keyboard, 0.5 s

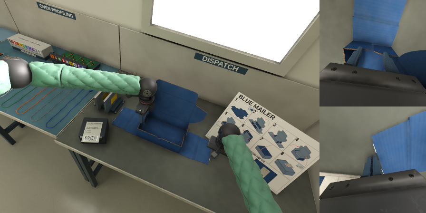R 389 796 402, 4 100 -2, -88 4 47, 3. L 12 724 565, 0 100 -1, 42 1 91, 59. Base. Camera 808, 10 74 66, 99 -13 0

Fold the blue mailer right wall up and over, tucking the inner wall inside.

R> a6 r30 w6 k13 q2 j6 z4
